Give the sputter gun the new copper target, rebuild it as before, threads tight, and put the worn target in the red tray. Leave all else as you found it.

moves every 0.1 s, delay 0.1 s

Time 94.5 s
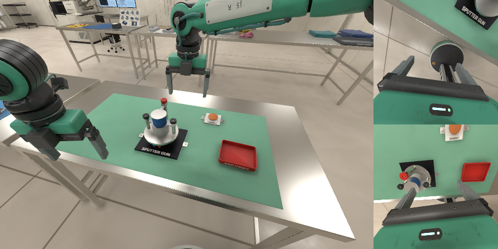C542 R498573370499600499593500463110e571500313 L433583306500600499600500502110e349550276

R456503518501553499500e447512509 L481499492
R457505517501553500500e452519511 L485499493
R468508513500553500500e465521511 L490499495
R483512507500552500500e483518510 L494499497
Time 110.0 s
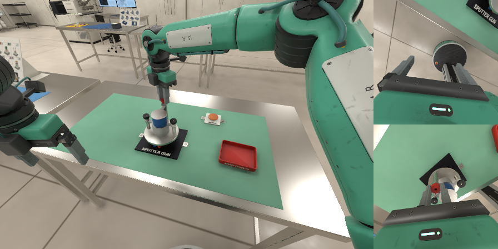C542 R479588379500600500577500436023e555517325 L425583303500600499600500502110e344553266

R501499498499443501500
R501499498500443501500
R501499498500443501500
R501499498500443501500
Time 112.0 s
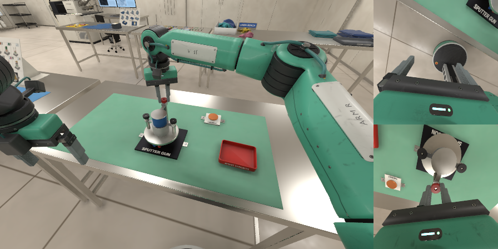C542 R479588379500600501407501464023e562539334 L425583303500600499600500502110e344553266

R501499499500487501509
R501499499500496500500
hold
R501499498500504500500
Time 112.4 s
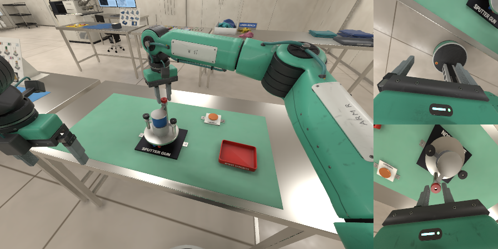C542 R479588379500600501412501453032e562539334 L425583303500600499600500502110e344553266

R501499499500523500500
R501499499500544500500
R501499499500555500500
R501498499500557500500
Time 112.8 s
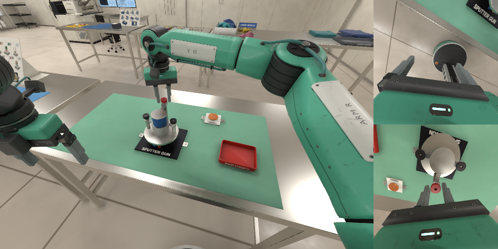C542 R479588379500600501400501494032e561538334 L425583303500600499600500502110e344553266

R501498499500557500500e496491497
R502499498500557500500
R502499498500557500500
R501499499500557500500
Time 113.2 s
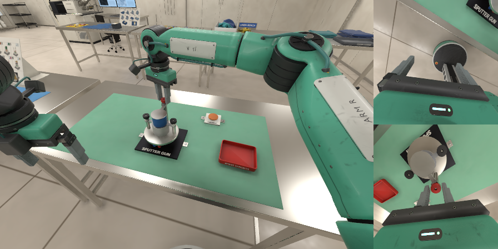C542 R480588379501600500429500570032e561534333 L425583303500600499600500502110e344553266

R501499499500557499500
R501499499500557499500
R501499499500557500500e495490496
R501499499501557500500
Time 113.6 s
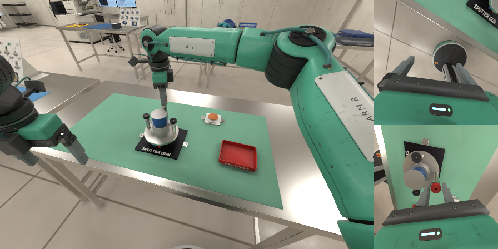C542 R480588379501600499504501600032e560531332 L425583303500600499600500502110e344553266

R501499498501557500500
R501499498500557500500
R501499499500557500500
R501498499500557500500
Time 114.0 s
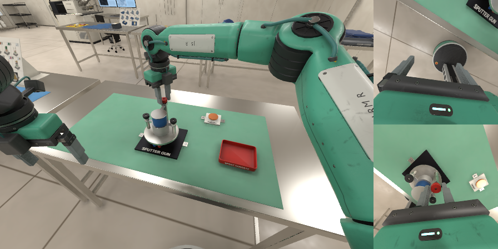C542 R479588379500600499577500564032e559526330 L425583303500600499600500502110e344553266

R501499499500557499500
R501499499500557499500e492490495
R501499499500557500500
R501499499500557500500
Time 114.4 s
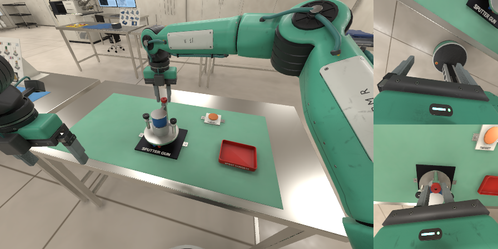C542 R479588379500600499597500475032e557521327 L425583303500600499600500502110e344553266

R501499499500557500500e491488493
R501499499500557499500
R502498499500557499500
R501499499500553500500
